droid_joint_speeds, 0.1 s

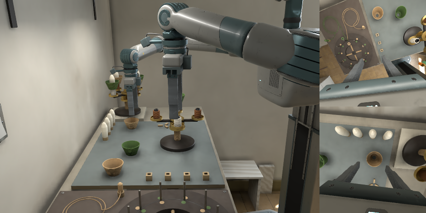R joints 95 38 -101 85 -84 82 -120, 685 -262 119, -1 1 -100, -26 -97 0, 99. L joints 103 49 -84 100 -78 104 -148, 595 299 295, 0 0 -100, -36 -93 0, 70. Torso joints 740. Base. Camera 760 1056 564, -15 -94 -31, -99 16 -3

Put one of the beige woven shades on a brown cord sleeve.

[-0.08, -0.01, -0.01, -0.05, -0.05, -0.07, -0.04, 0.23, 0.00, 0.00, 0.00, 0.01, 0.00, 0.00, 0.00, 0.46, 0.000, 0.000, 0.000, 0.00]
